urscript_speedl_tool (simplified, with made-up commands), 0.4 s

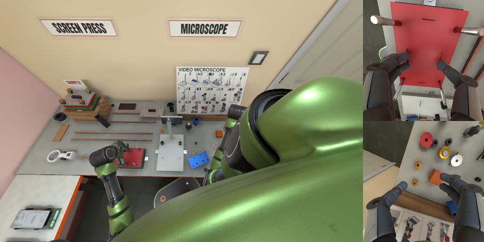R 325 691 367, 0 100 0, -86 0 -52, 66, tips 0 -42 145, 12 41 147, -12 41 147. L -341 759 207, 1 100 -3, 1 3 100, 55, tips 0 35 145, 12 -36 146, -12 -36 146. Base. Camera 819, 0 85 52, 100 0 0

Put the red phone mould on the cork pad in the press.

right: speedl(in_tool([0.000, 0.000, 0.000, 0.00, 0.00, 0.00]), a=5)
right: rq_move(122)
right: set_thumb([0.000, 0.000, 0.000])
right: set_index([0.000, 0.000, 0.000])
right: set_middle([0.000, 0.000, 0.000])
left: speedl(in_tool([-0.001, -0.003, -0.072, 0.00, 0.00, 0.00]), a=5)
left: rq_move(116)
left: set_thumb([0.000, 0.012, 0.000])
left: set_index([0.000, -0.007, 0.001])
left: set_middle([0.000, -0.007, 0.001])
set_base([0.000, 0.000, 0.000])
